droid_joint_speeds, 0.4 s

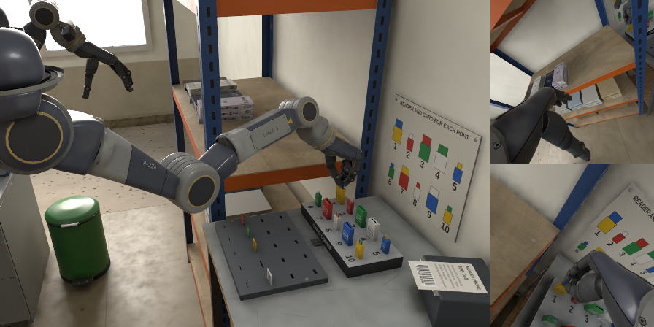R joints -11 58 2 40 -20 -60 29, 744 -127 80, 9 -1 -100, 96 -26 9, 0, tips 15 40 124, 24 52 125, 6 52 125, -10 43 56, -22 41 51. L joints -87 -60 135 130 76 -107 15, 326 355 259, 0 0 -100, -100 0 0, 96, tips 15 12 123, 21 -106 124, 4 -106 125, -13 -107 122, -28 -104 102. Torso joints 635. Base. Camera 66 -790 583, 46 77 -44, 85 -52 -2

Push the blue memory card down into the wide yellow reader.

[0.00, -0.01, 0.00, -0.04, -0.01, 0.03, 0.01, 1.00, 0.000, 0.000, 0.000, 0.000, 0.000, 0.000, 0.000, 0.000, 0.000, 0.000, 0.000, 0.000, 0.000, 0.000, 0.000, 0.00, 0.00, 0.00, 0.00, 0.00, 0.00, 0.00, 0.00, 0.000, 0.000, 0.000, 0.000, 0.000, 0.000, 0.000, 0.000, 0.000, 0.000, 0.000, 0.000, 0.000, 0.000, 0.000, 0.000, 0.000, 0.000, 0.000]
